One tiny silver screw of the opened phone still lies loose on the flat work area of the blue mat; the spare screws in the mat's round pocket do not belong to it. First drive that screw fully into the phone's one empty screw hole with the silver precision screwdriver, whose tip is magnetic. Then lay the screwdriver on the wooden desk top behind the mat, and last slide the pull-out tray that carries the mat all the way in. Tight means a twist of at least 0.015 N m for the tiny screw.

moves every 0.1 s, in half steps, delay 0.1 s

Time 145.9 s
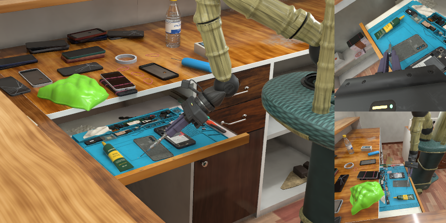C525 R504697632425564486483501598009e535582642

hold
R497500501
R498500499502500501500
hold
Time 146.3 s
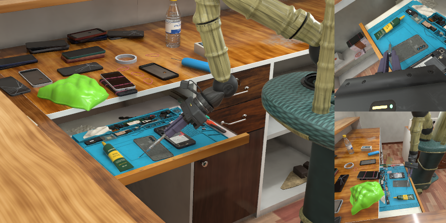C525 R504697632425564486483501598009e534582642

hold
hold
hold
R500498500
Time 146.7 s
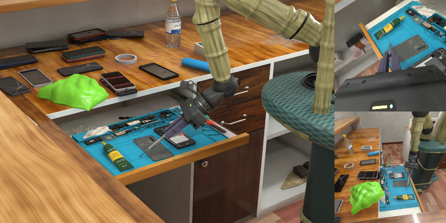C525 R503697632424564487482500598009e534582641

hold
hold
R500498500
R500496500
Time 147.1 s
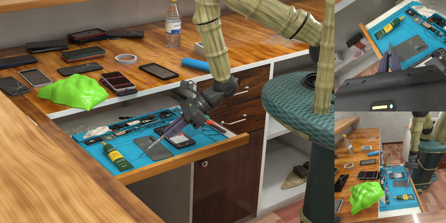C525 R503697632424564487483500598009e534582641

R500492500
R500492500
R502490501
R499484502502498494500
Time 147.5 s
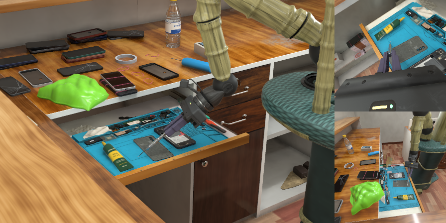C525 R503696632424564487483500598009e535581641

R495476504503494485500
R493470507504492479500
R493468510506490476500
R498472511508486477500
